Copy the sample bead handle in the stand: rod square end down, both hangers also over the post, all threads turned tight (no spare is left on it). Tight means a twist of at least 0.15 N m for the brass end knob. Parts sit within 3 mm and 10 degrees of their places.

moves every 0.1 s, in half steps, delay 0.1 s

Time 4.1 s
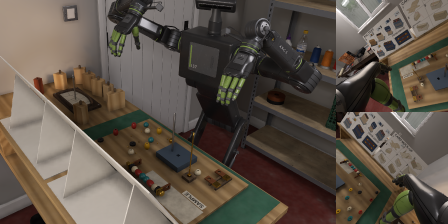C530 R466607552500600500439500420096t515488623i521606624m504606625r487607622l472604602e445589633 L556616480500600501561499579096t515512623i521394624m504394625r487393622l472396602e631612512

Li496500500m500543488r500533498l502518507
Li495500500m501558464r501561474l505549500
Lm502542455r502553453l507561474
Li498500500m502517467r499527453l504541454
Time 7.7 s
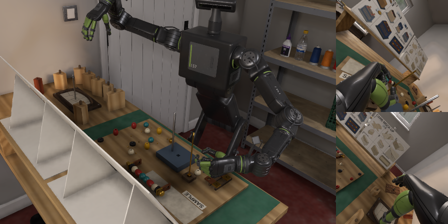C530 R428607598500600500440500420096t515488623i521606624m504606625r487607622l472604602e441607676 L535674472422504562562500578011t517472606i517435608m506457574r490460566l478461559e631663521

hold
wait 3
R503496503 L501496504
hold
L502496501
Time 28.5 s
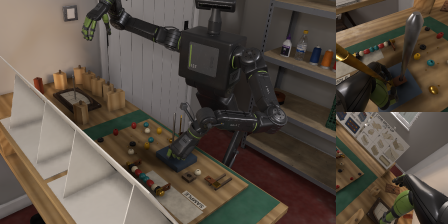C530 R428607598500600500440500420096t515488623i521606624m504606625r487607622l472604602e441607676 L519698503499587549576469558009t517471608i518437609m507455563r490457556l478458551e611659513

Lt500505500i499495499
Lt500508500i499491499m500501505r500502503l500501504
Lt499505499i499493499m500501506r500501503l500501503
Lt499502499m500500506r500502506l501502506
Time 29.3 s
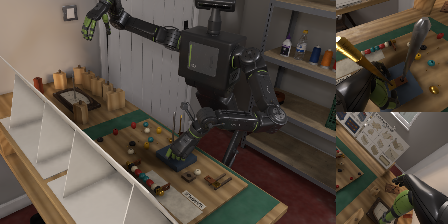C530 R428607598500600500440500420096t515488623i521606624m504606625r487607622l472604602e441607676 L519696501498587549576469558024t516480607i516426607m507456573r490459563l478460557e612658513

L507430446493496510500r500500502
L497414447491496511500m500500501r500500502l501500501
L480406458491496511500
L455410480491496513500r500501501
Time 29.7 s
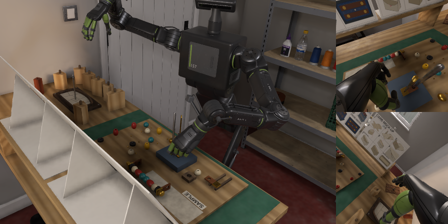C530 R429606598500600500440500420096t515488623i521606624m504606625r487607622l472604602e441607676 L519681490490589544576478561025t516481606i517426607m507456574r490459565l479461559e612653511

L436418502491496513500
L420438525493496512500
L411454538491496513500e438486495
L408470549491494513500
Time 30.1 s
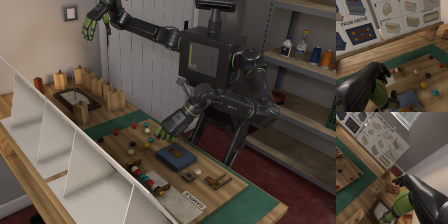C530 R428607598500600500440500420096t515488623i521606624m504606625r487607622l472604602e441607676 L503666491480590539576489564025t516481606i517426607m507456574r490460566l479461559e601648509

L410480555491494513500
L411494559493496510500
L411504559495498510500
L411512559
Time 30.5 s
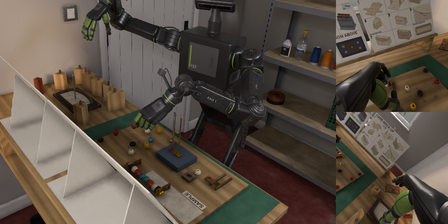C530 R428607598500600500440500420096t515488623i521606624m504606625r487607622l472604602e441608676 L483663503472590533574498567025t516481606i517426607m507456574r490460566l479461559e587648510

L411520559499498502500
L413528558
L416536555
L419546552e430506539
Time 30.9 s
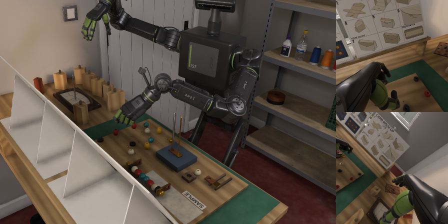C530 R428607598500600500440500420096t515488623i521606624m504606625r487607622l472604602e441608676 L463669515471590532574500567025t516481606i517426607m507456574r490460566l479461559e570650515

L422556547
L428566539
L437578533
L448584523e456512544
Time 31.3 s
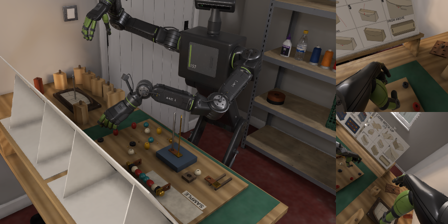C530 R428607598500600500440500420096t515488623i521606624m504606625r487607622l472604602e441607676 L446682525471590532574500567025t516481606i517426607m507456574r490460566l479461559e556652525

L461584515e463498531
L477566509e474492520
L489544505e483492513
L498520501
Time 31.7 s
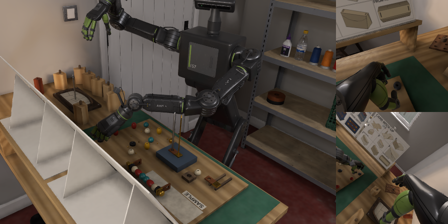C530 R428607598500600500440500420096t515488623i521606624m504606625r487607622l472604602e441607676 L438698528471590532574500567025t516481606i517426607m507456574r490460566l479461559e548653532

hold
L504498499
hold
L502498501
L501504504
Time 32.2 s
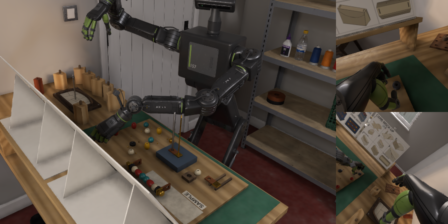C530 R428607598500600500440500420096t515488623i521606624m504606625r487607622l472604602e441607676 L438700528470590532574500568025t516481606i517426607m507456574r490460566l479461559e547652533

L498512509e490496509
L495518512e484490511
L493520512e485492513
L496522509e485496513
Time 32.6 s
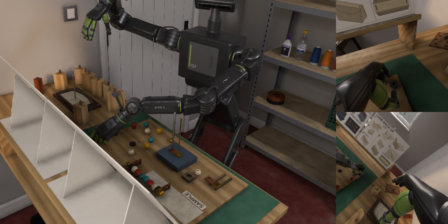C530 R428607598500600500440500420096t515488623i521606624m504606625r487607622l472604602e441607676 L436703530470590532574500568025t516481606i517426607m507456574r490460566l479461559e546651534

L499518502e489498512
L502508499
hold
hold
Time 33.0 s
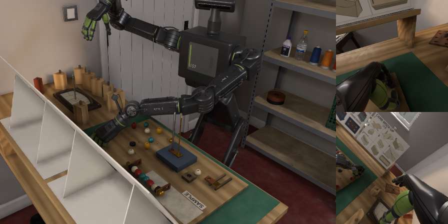C530 R428607598500600500440500420096t515488623i521606624m504606625r487607622l472604602e441607676 L435706531470590532574500568024t516481606i517426607m507456574r490460566l479461559e544651535

Lt500496500i500505500
hold
Lt500496500i500505500
Li500505500
Lt500497500
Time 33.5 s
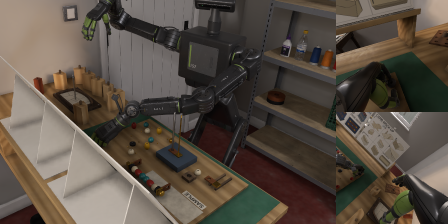C530 R428607598500600500440500420096t515488623i521606624m504606625r487607622l472604602e441607676 L436706531470590532574500568019t517477606i517431607m507456574r490460566l479461559e544651535

Li500505500
Lt500497500i500505500
Lt501496500i501505500
Lt500499499i500501499
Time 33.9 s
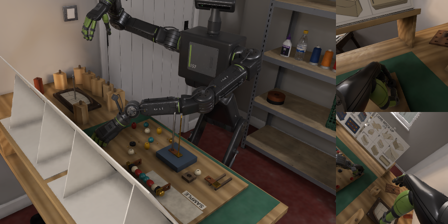C530 R428607598500600500440500420096t515488623i521606624m504606625r487607622l472604602e441607676 L436706531470590532574500568014t517475606i518436608m507456574r490460566l479461559e544651535

Lt500497499i500502498m500500498r500499498l500500499
Lt500496498i501504497m500500497r500500497l500500497
Lt500498499i501502499m500500497r500500497
L504496501t499500499i500502499m500500497r500500497l501499498
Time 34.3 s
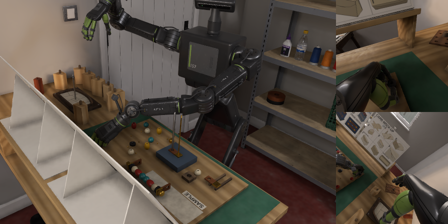C530 R428607598500600500440500420096t515488623i521606624m504606625r487607622l472604602e441607676 L436707531470590532574500568011t517473606i518436607m507456572r490460564l478461557e544651535

L515486500m500500497r500500497l501499498
L526472497m500500497r500499498l500499498
L549456488m500500497r500499498
L568444485t501499500i501503499
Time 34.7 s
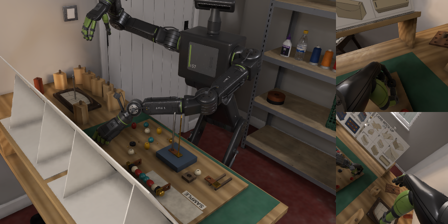C530 R428607598500600500440500420096t515488623i521606624m504606625r487607622l472604602e441607676 L439703530470590532574500568012t517473606i518435607m507456568r490459560l479459555e547651532

L582436483t501498500i501504499e571476434
L585432484m500500499r500499499l500500499
L587430483t500497499i500505499m500500498r500499498l500500498
L585428484i501506498m500499498r500499498l500499498
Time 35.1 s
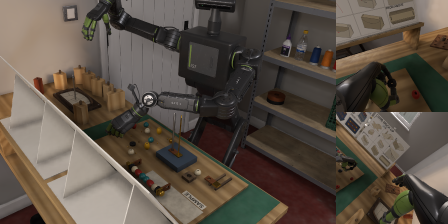C530 R428607598500600500440500420096t515488623i521606624m504606625r487607622l472604602e441607676 L456690526470590531573501568012t518473606i518436608m507456566r490458559l478459554e563647518

L584426482t500496498m500499498r500499498
L582426483i501507497m500499498r500499498l500499499e572460467
L582424483
L580422481
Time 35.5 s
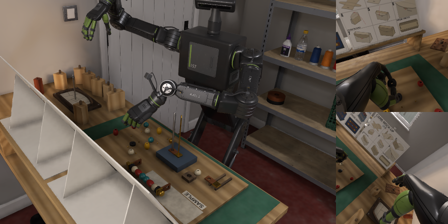C530 R428607598500600500440500420096t515488623i521606624m504606625r487607622l472604602e441607676 L473674522470590531573501568012t518472606i518436608m507455564r490457557l478458552e579640510

L579424479l501500499
L581424477
L582428474
L585434469
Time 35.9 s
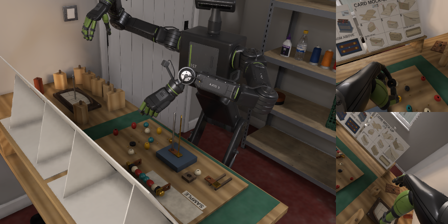C530 R428607598500600500440500420096t515488623i521606624m504606625r487607622l472604602e441607676 L489659517470590532573501568012t518472606i518436608m507455563r490457556l478458551e595633506

L589446462e582474502
L593460455e583480507
L591478453e587492513
L583496455
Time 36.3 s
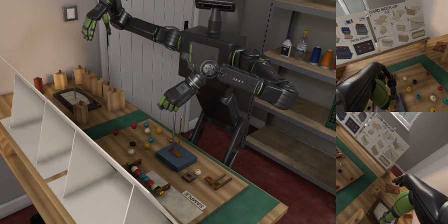C530 R428607598500600500440500420096t515488623i521606624m504606625r487607622l472604602e441607676 L508649509470590532573501568012t518472606i518436608m507455563r490457556l478458551e612627506

L563504465t499498498i501506497
L540510478t499500499i501504498
L518508491m500501501r500500501l500501501
Lm500501502r500501502l500501502
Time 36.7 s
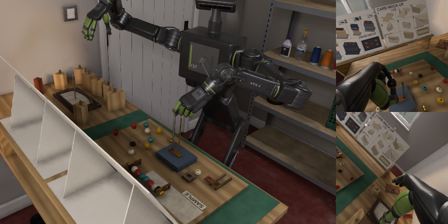C530 R429606598500600500440500420096t515488623i521606624m504606625r487607622l472604602e441608676 L519650502470590532574500568012t517473606i518436608m507455563r490457556l478458551e625628509

Lm500501503
Lr500501502l501500502
L502498501
L502502499
L500508500
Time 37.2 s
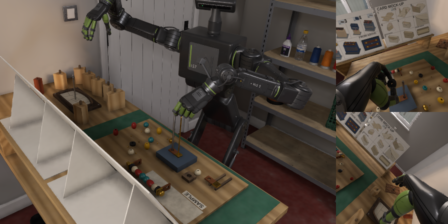C530 R428607598500600500440500420096t515488623i521606624m504606625r487607622l472604602e441608676 L519650502470590532574500568012t517473606i518436608m507456566r490458559l479459553e626628509

L500514500
L502514501
L502508501
hold
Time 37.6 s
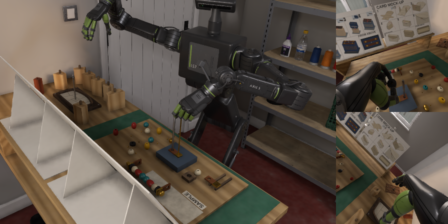C530 R428607598500600500440500420096t515488623i521606624m504606625r487607622l472604602e441608676 L519653502470590532574500568012t517473606i518436607m507456566r490458559l479459554e626629509

hold
hold
L502506501
L502516501
L502524499r500500499
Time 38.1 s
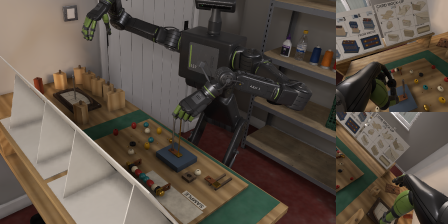C530 R428607598500600500440500420096t515488623i521606624m504606625r487607622l472604602e441608676 L519654502470590532574500568012t517473606i518436607m507456566r490458559l479459554e626630509

L502526499t500498499m500500499l500500499
L502528501
L502530501
L502528501
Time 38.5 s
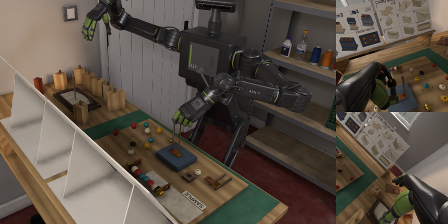C530 R428607598500600500440500420096t515488623i521606624m504606625r487607622l472604602e441608676 L519660502470590532574500568012t517473606i518436608m507456566r490459558l479459553e627632510

L502528501
L502528501
L502530501
L502528501
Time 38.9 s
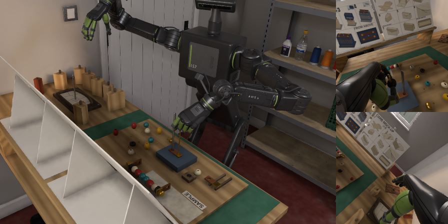C530 R428607598500600500440500420096t515488623i521606624m504606625r487607622l472604602e441608676 L519667502470590532574500568011t517473606i518436608m507456565r490459558l479459553e628634510

L502528499
L502528499
L502528501e498502501
L501528502
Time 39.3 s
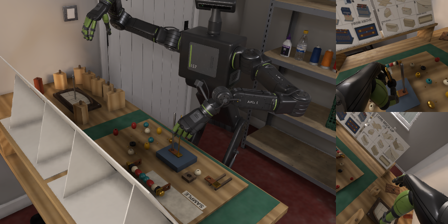C530 R428607598500600500440500420096t515488623i521606624m504606625r487607622l472604602e441608676 L519673502470590532574500568011t517473606i518436608m507456565r490459558l479459553e628637511

L502528501
L502530501
L502528499
L501530502
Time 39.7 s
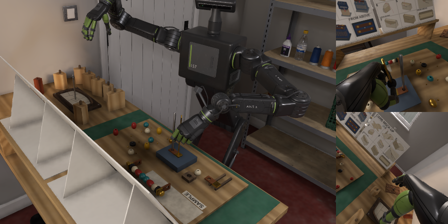C530 R428607598500600500440500420096t515488623i521606624m504606625r487607622l472604602e441608676 L519680502470590532574500568011t517473606i518436608m507456565r490459558l479459553e628638511

L502528501
L502528501
L502528501
L501528502
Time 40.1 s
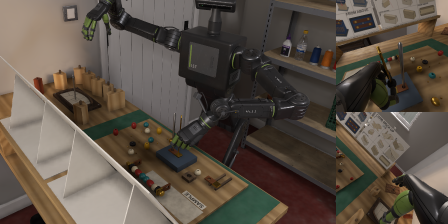C530 R428607598500600500440500420096t515488623i521606624m504606625r487607622l472604602e441608676 L520686502470590532574500568011t517473606i518436608m507456565r490459558l479459553e628641512

L501530502
L502530499
L502528501
L502522501
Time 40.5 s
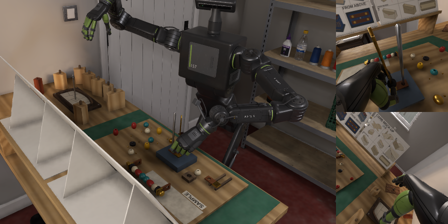C530 R428607598500600500440500420096t515488623i521606624m504606625r487607622l472604602e441608676 L520693502470590532574500568011t517473606i518436608m507456565r490459558l479459553e628643512

L502518501t500499500i500503499
L502510499i500501500
Lt500501500i500499500
Lt500503500i500497500
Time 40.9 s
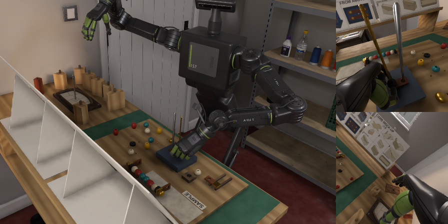C530 R428607598500600500440500420096t515488623i521606624m504606625r487607622l472604602e441608676 L520698502470590532574500568012t517473607i517435608m507456565r490459558l479459553e628645512

Lt499506499i500495499
Lt498510500i499491499m500501504r500501503l500501502
Lt499505500i499493500m500500506r500501504l500501504
Lm500500506r500500504
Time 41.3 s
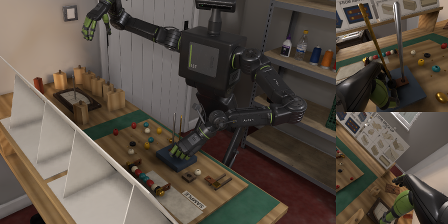C530 R428607598500600500440500420096t515488623i521606624m504606625r487607622l472604602e441608676 L520698502470590532574500568021t516479606i517429607m507456566r490459559l478459553e628645512

Li500501500m499500505r500500505l500501505
L509492489t500498499i500504499m499500502r500500503l501501502
L518484474t501499500i500501500m500500502r500500503l501501502
L518466453
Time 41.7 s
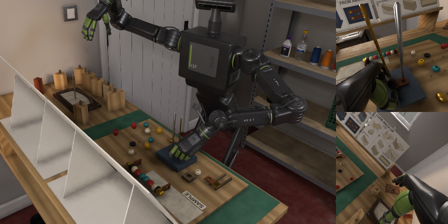C530 R428607598500600500440500420096t515488623i521606624m504606625r487607622l472604602e441608676 L520697501470590532574500568024t516481606i517427607m506457573r490459565l479461559e628645512

L509450437l500500501
L484436438
L457426452e448476478
L433426476500492500500
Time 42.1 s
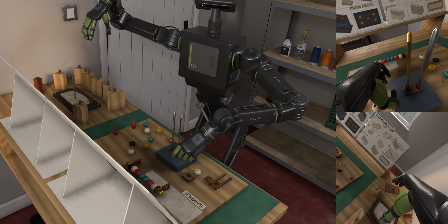C530 R429606598500600500440500420096t515488623i521606624m504606625r487607622l472604602e441608676 L521688489470590532573500568023t517480606i517427607m506457574r491459566l479461560e627641511

L418432498500482500500
L413444523500474500500
L412454540498468501500
L414470554498466501500
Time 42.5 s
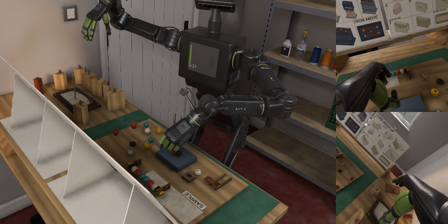C530 R428607598500600500440500420096t515488623i521606624m504606625r487607622l472604602e441608676 L504674487467590529566500575023t517480606i517427607m506457574r490459566l479461560e612637507

L416484562498466501500
L424508568500468500500e408506506
L433532569500468500500e410516513
L450560558501466502500e423536520
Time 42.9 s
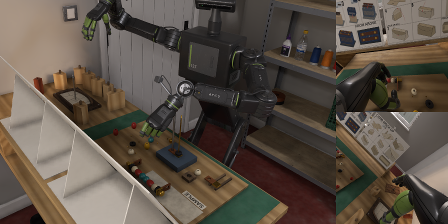C530 R428607598500600500440500420096t515488623i521606624m504606625r487607622l472604602e441608676 L486671500461590520546500589023t517480606i517427608m506457574r490459566l479461560e592636506

L465582543501468502500e436548525
L480594524500474500500e457554525
L488590510500482500500e471550523
L494570502e482534516
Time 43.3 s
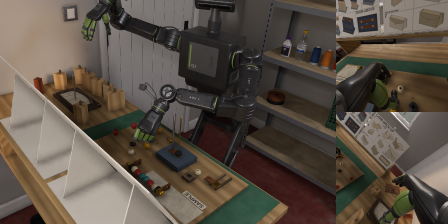C530 R428607598500600500440500420096t515488623i521606624m504606625r487607622l472604602e441607676 L476688509458590511525500597023t517480606i517427608m506457574r490459566l479461560e579645511

L494544500
L496520501
hold
hold
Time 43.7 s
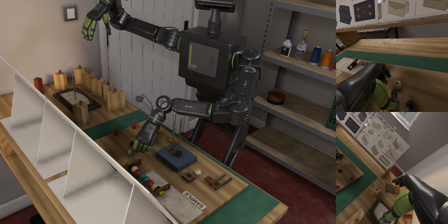C530 R428607598500600500440500420096t515488623i521606624m504606625r487607622l472604602e441608676 L475699509458590510521499598023t517480606i517427608m506457574r490459566l479461560e576651514

hold
hold
hold
L504496499
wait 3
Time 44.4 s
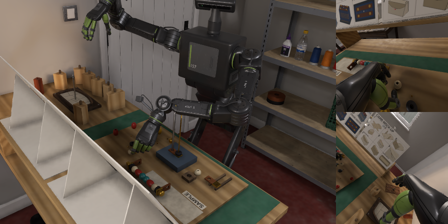C530 R428607598500600500440500420096t515488623i521606624m504606625r487607622l472604602e441608676 L475699509458590510521500598023t517480606i517427608m506457574r490459566l479461560e576651513

L496504501
L488512503499500502500
L485518506
L483520507
L490520503
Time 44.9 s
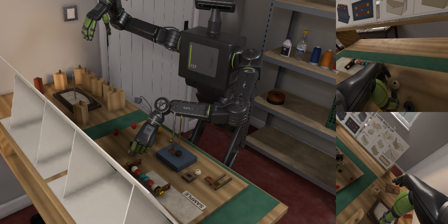C530 R428607598500600500440500420096t515488623i521606624m504606625r487607622l472604602e441608676 L472701510457590509522500598023t517480606i517427608m506457574r490459566l479461560e574652515

L497518503
L502510499
L502502499
hold
